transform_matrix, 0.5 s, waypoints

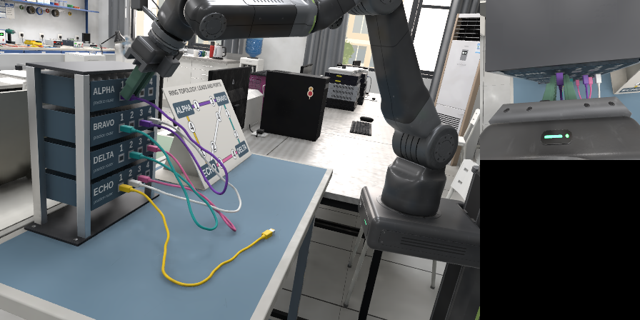R 722 326 290, 55 -10 -83, -17 -99 1, 13. Camera 373 1061 414, 15 -94 -29, -98 -18 11
matrix: 0.817 -0.167 0.552 0.722 -0.135 -0.986 -0.099 0.326 0.561 0.006 -0.828 0.290; gripper: 0.013

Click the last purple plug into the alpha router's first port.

matrix: 0.817 -0.170 0.550 0.720 -0.137 -0.985 -0.101 0.327 0.559 0.007 -0.829 0.290; gripper: 0.028
